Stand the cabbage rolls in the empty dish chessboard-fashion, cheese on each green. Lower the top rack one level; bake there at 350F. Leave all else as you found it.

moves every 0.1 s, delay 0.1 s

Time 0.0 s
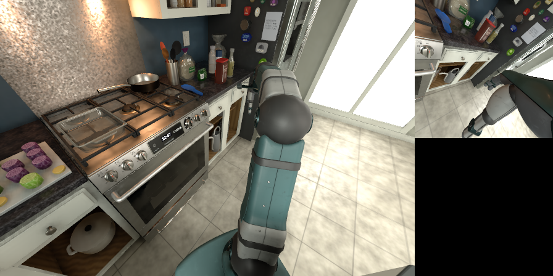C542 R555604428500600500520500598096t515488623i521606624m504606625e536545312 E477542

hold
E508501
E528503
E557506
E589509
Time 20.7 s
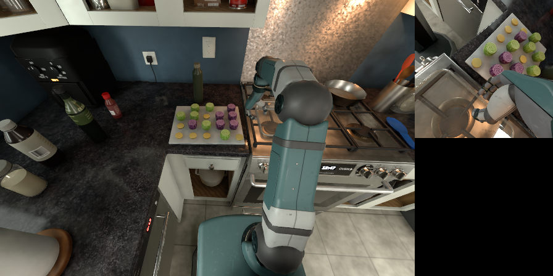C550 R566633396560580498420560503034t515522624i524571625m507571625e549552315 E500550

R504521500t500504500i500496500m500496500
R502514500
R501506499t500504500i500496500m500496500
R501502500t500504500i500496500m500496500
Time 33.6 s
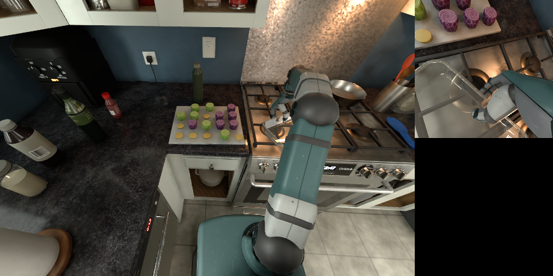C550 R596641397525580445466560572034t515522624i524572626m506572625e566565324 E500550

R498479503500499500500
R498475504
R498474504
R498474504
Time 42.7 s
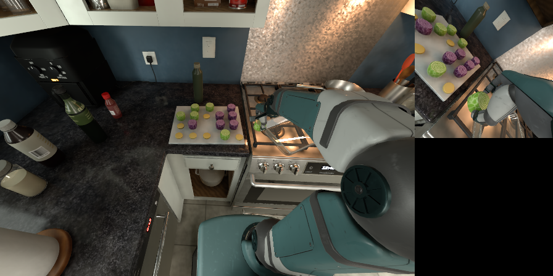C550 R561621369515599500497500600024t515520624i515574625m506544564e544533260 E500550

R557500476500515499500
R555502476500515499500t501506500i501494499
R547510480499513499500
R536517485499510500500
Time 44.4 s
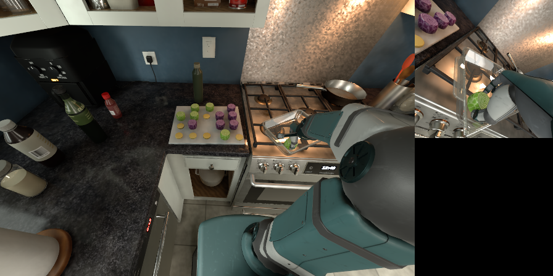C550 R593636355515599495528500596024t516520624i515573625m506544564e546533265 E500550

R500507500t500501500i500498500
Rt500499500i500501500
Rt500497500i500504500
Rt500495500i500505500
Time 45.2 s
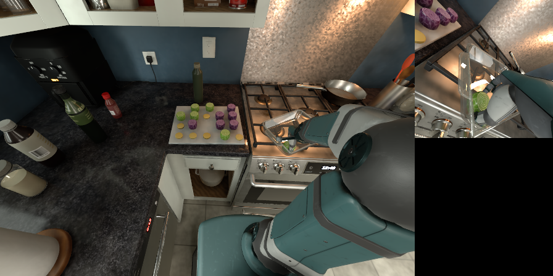C550 R593639355515599496528500596032t515514625i515579625m506543568e547533267 E500550

hold
hold
R500482500
R497465501500499500500t500496500i500505500
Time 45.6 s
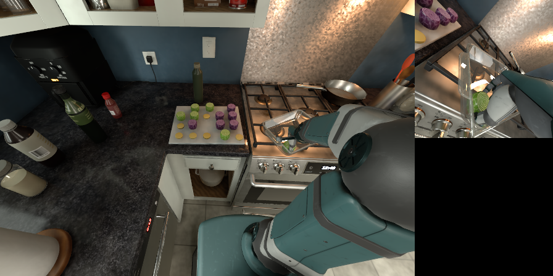C550 R593639355515599496528500596033t515514625i515580625m506543574e547533266 E500550

R483462505500495500500
R468470512500491500500
R457485518500488501500t500498500i500501500
R450499520500487501500
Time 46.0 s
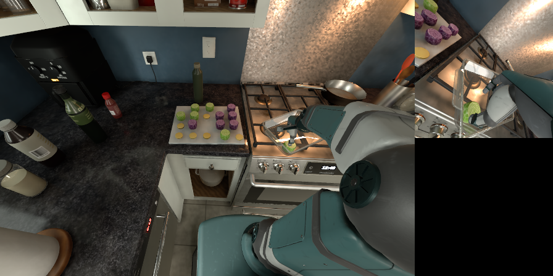C550 R586625357516599497522500598038t515510625i515584625m506543574e542533258 E500550

R446505522500486501500
R444506522500486501500
R444506522500486502500
R443506521500486502500
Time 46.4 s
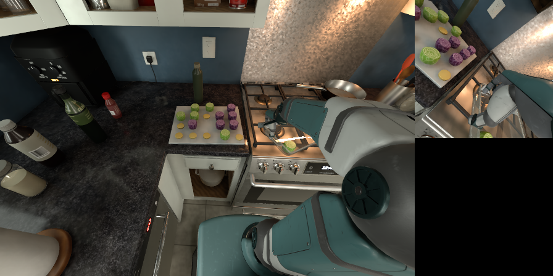C550 R565625366515599500502500600040t515509625i515584625m506543574e544533260 E500550

R443506521500487501500
R443506521501487501500
R443506522501488502500
R443506521500489502500
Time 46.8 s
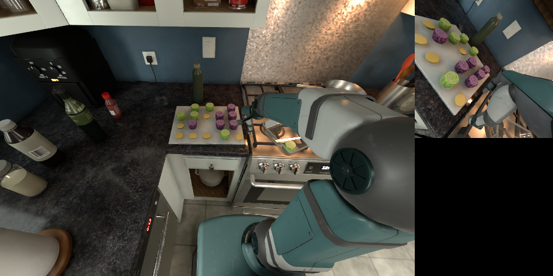C550 R543627375514599502482500598040t515509625i515584625m506543574e544533268 E500550

R443506521500489501500
R444507520500489501500
R443507520500490501500
R444506520500491501500
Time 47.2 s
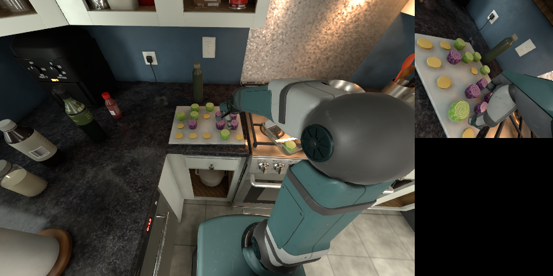C550 R520629384512599504466501594040t515509625i515584625m506543574e541535279 E500550

R444506521500491501500
R444507520500492501500
R444508520500492502500
R447510519501493501500
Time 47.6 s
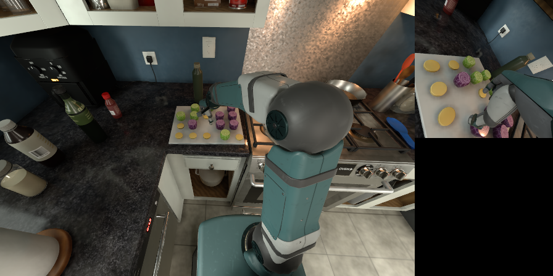C550 R495632394511599504453501588040t515509625i515584625m506543574e531541295 E500550

R459521514501495501500
R474530508500497501500
R487522504
R495508501
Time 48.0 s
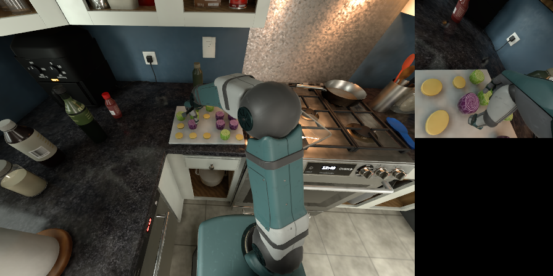C550 R481640399510599505447501585040t515509625i515584625m506543574e526546302 E500550

hold
hold
hold
R500507501
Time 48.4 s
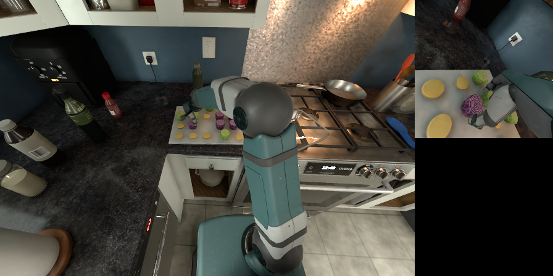C550 R479642399509599505447500585040t515509625i515584625m506543574e525547303 E500550

R500514501
R500517501
R500514500
R500508499
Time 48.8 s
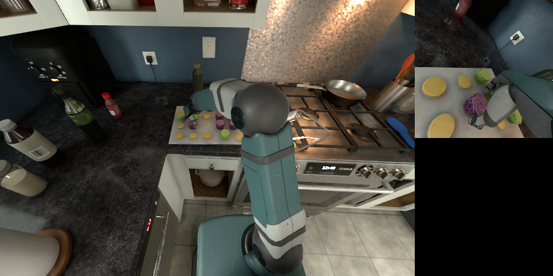C550 R479647400509599505447500585040t515509625i515584625m506543574e524548305 E500550

hold
hold
R500500500t500504500i500495500
hold
Rt500504500i500495500
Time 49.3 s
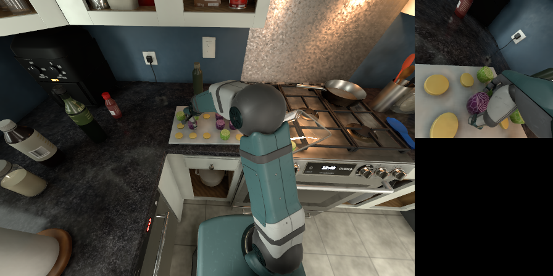C550 R479649400509599505447500585037t515511625i515582625m506543574e524549306 E500550

Rt500503500i500495500
Rt500503500i500495500
Rt500504500i500495500
Rt500500499i500499500
